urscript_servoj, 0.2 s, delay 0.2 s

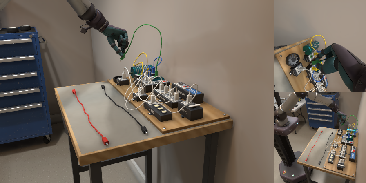R joints -3 51 43 84 85 -53 -126, 646 227 957, 20 -48 -86, 92 40 -1, 0, tips 15 37 124, 25 56 126, 7 45 63, -10 43 56, -22 42 50. Torso joints 688. Base. Camera 265 -842 1190, 36 87 -34, 92 -39 -2
servoj([-0.0608, 0.8982, 0.7564, 1.4716, 1.4896, -0.9336, -2.1950])
rq_move(255)
set_thumb([0.015, 0.037, 0.124])
set_index([0.025, 0.056, 0.126])
set_middle([0.007, 0.045, 0.063])
set_ring([-0.010, 0.043, 0.056])
set_little([-0.022, 0.042, 0.050])
set_torso([0.688])
set_base([0.000, 0.000, 0.0000])

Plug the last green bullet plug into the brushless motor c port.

servoj([-0.2166, 1.0671, 0.5898, 1.3269, 1.2820, -1.0270, -2.1869])
set_thumb([0.018, 0.058, 0.115])
set_index([0.020, 0.032, 0.115])
set_ring([-0.010, 0.042, 0.056])
set_little([-0.021, 0.042, 0.051])
set_base([0.000, 0.000, -0.0003])
